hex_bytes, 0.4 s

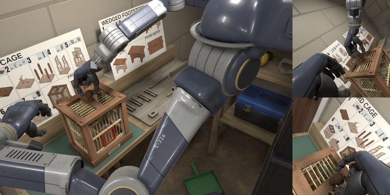R -233 485 677, -4 100 2, -96 -4 27, 15, tips 5 26 125, 27 69 125, 7 45 70, -10 42 62, -22 41 56. L -315 444 482, 5 82 57, -7 57 -82, 34, tips 15 -22 124, 21 -71 126, 4 -71 126, -13 -72 122, -28 -74 109. Base. Camera 751, -3 61 79, 100 5 0

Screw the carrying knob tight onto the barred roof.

800800800800800800FFF86B8907F57B775C7E6800800800800800800800800800800800800800800800A2F800800800800800800800800800800800800800800800800800800
